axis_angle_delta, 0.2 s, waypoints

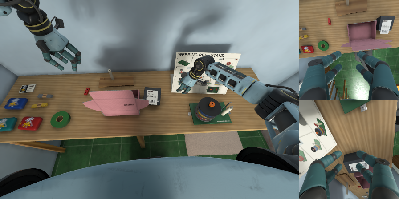R 535 -242 988, 10 22 -97, -91 42 0, 34, tips 19 -25 131, 19 25 131, -19 25 131, -19 -25 131. L 501 275 1261, 0 0 -100, -17 -99 0, 36, tips 18 26 131, 19 -26 131, -19 -26 131, -19 26 131. Base. Camera 121 -6 1603, 49 -4 -87, -9 -100 0

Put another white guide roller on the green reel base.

right position: 1.1 2.4 -0.2; rotation: 0.17 -0.09 -0.98 5.6; gripper: 3.4; thumb: 0.0 0.0 0.0; index: 0.0 0.0 0.0; middle: 0.0 0.0 0.0; ring: 0.0 0.0 0.0
left position: 0.0 0.0 0.0; gripper: 3.6; thumb: 0.0 0.0 0.0; index: 0.0 0.0 0.0; middle: 0.0 -0.1 0.0; ring: 0.0 0.1 0.0
base: 0.0 0.0 0.0
